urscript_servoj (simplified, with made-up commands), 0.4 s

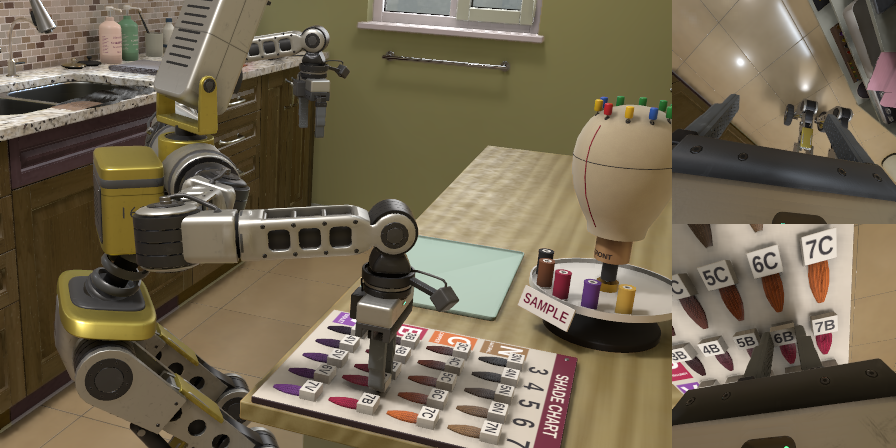R joints 76 119 -71 100 -82 95 23, 193 -597 38, 0 1 -100, -65 -76 -1, 29. L joints 148 57 -128 93 119 -102 29, 405 343 180, 0 0 -100, 0 -100 0, 110. Torso joints 224. Base. Camera -238 -1503 568, 35 89 -31, 94 -35 5
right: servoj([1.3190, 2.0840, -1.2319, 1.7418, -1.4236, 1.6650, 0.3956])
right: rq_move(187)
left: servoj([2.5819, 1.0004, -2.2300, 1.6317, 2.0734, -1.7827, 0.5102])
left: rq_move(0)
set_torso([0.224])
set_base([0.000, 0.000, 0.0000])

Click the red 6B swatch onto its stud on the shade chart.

right: servoj([1.3069, 2.0837, -1.3095, 1.7486, -1.4382, 1.5787, 0.3921])
right: rq_move(255)
left: servoj([2.5791, 0.9882, -2.2279, 1.6281, 2.0777, -1.7822, 0.5154])
set_base([0.000, 0.000, -0.0002])
